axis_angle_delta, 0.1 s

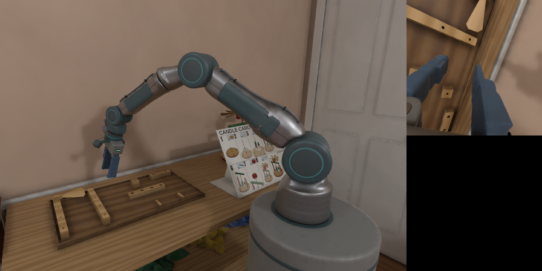R 660 447 123, 30 23 -92, 93 13 34, 52. Base. Camera -369 580 507, 83 -49 -25, -51 -86 0

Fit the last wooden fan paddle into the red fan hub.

position: 0.3 5.6 -1.9; rotation: 0.17 0.01 0.99 5.6
